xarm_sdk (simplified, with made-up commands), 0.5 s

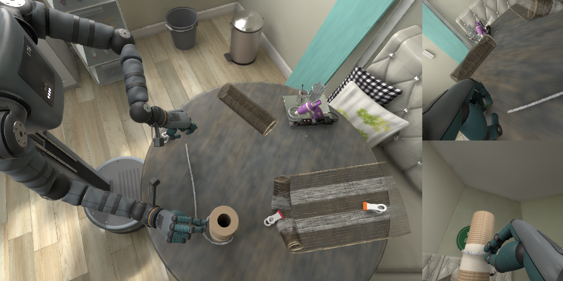R 413 -405 892, 91 -40 -12, -3 -36 93, 0, tips 15 36 125, 24 49 125, 6 53 125, -10 42 58, -22 41 52. L 421 -70 815, 0 0 -100, -99 -14 0, 9, tips 17 -30 106, 18 -64 108, 6 -44 74, -10 -41 66, -21 -39 59. Camera 413 -503 1595, 12 44 -89, 97 -26 0
right.set_servo_cartesian([413.1, -405.0, 891.7, 97.5, -19.7, 63.6])
right.set_gripper_position(0)
right.move_thumb(14.6, 35.7, 124.9)
right.move_index(23.9, 48.8, 125.2)
right.move_middle(6.2, 52.7, 125.1)
right.move_ring(-10.0, 42.2, 57.6)
right.move_little(-21.9, 40.6, 52.1)
left.set_servo_cartesian([420.8, -69.7, 815.1, -179.7, 0.0, -81.7])
left.set_gripper_position(79)
left.move_thumb(17.4, -29.9, 106.4)
left.move_index(17.6, -64.0, 107.8)
left.move_middle(6.4, -43.7, 73.8)
left.move_ring(-9.8, -40.5, 65.7)
left.move_little(-21.4, -39.2, 59.4)

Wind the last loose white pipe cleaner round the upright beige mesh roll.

right.set_servo_cartesian([396.6, -397.2, 892.3, 97.5, -19.8, 63.6])
right.set_gripper_position(244)
right.move_thumb(14.8, 25.8, 124.3)
right.move_index(23.7, 68.4, 125.5)
right.move_middle(6.2, 68.7, 125.1)
right.move_ring(-10.0, 40.2, 65.6)
right.move_little(-21.2, 39.3, 58.6)
left.set_servo_cartesian([420.6, -69.7, 815.1, -179.7, 0.0, -81.7])
left.set_gripper_position(81)
left.move_thumb(17.6, -29.6, 106.4)
left.move_index(17.5, -64.2, 108.0)
left.move_middle(6.4, -43.6, 73.8)
left.move_ring(-9.8, -40.6, 65.9)
left.move_little(-20.8, -39.5, 59.4)
